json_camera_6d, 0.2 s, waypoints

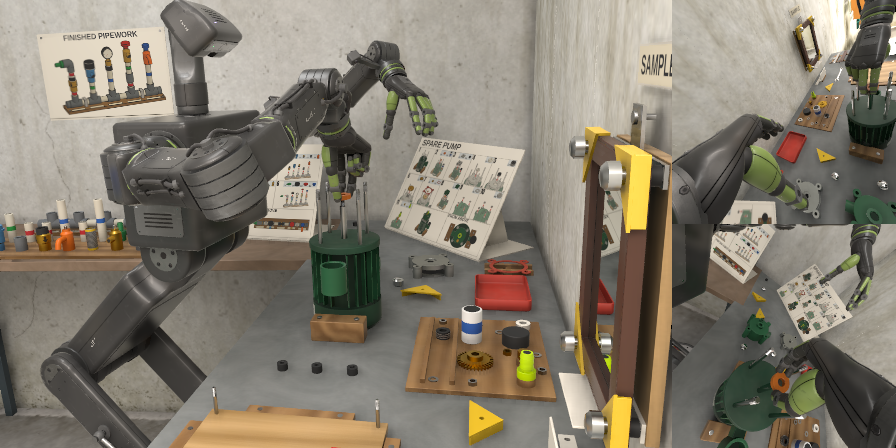R 11 -60 1134, 6 97 26, 37 -26 89, 24, tips 15 26 124, 23 64 126, 6 66 125, -10 43 56, -22 42 51. L 152 -207 1361, -4 100 2, -57 -4 82, 96, tips 15 12 123, 21 -106 124, 4 -106 125, -13 -107 122, -28 -104 102. Base. Camera 487, -5 -97 -25
{"right": {"position": [0.011, -0.060, 1.134], "rotation": [-0.928, -0.043, 0.369, 0.368, -0.258, 0.893], "gripper": 0.024, "thumb": [0.015, 0.026, 0.124], "index": [0.023, 0.064, 0.126], "middle": [0.006, 0.066, 0.125], "ring": [-0.010, 0.043, 0.056], "little": [-0.022, 0.042, 0.051]}, "left": {"position": [0.152, -0.207, 1.361], "rotation": [-0.823, -0.026, -0.568, -0.567, -0.036, 0.823], "gripper": 0.096, "thumb": [0.015, 0.012, 0.123], "index": [0.021, -0.106, 0.124], "middle": [0.004, -0.106, 0.125], "ring": [-0.013, -0.107, 0.122], "little": [-0.028, -0.104, 0.102]}, "base": [0.000, 0.000, 0.000]}

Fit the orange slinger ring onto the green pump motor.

{"right": {"position": [0.011, -0.047, 1.137], "rotation": [-0.927, -0.044, 0.372, 0.370, -0.261, 0.892], "gripper": 0.010, "thumb": [0.016, 0.034, 0.122], "index": [0.023, 0.060, 0.124], "middle": [0.006, 0.063, 0.124], "ring": [-0.011, 0.042, 0.056], "little": [-0.021, 0.041, 0.052]}, "left": {"position": [0.152, -0.207, 1.361], "rotation": [-0.823, -0.026, -0.568, -0.567, -0.036, 0.823], "gripper": 0.096, "thumb": [0.015, 0.012, 0.123], "index": [0.021, -0.106, 0.124], "middle": [0.004, -0.106, 0.125], "ring": [-0.013, -0.107, 0.122], "little": [-0.028, -0.104, 0.102]}, "base": [0.000, 0.000, 0.000]}
